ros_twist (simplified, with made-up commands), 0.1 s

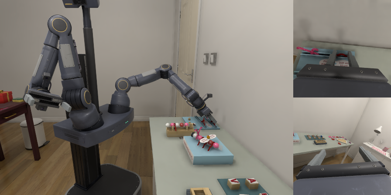R 174 -395 277, 95 -31 -7, -25 -87 42, 110. L 678 322 45, 60 32 -73, 48 -88 0, 36. Base. Camera 710 -710 442, -43 86 -25, 89 45 0

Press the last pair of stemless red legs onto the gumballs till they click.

right_twist: {linear: {x: 0.000, y: 0.000, z: 0.000}, angular: {x: 0.00, y: 0.00, z: 0.00}}
right_gripper: {position: 0.110}
left_twist: {linear: {x: 0.005, y: 0.003, z: -0.002}, angular: {x: 0.00, y: 0.01, z: -0.08}}
left_gripper: {position: 0.000}
cmd_vel: {linear: {x: 0.000, y: 0.000}, angular: {z: 0.00}}
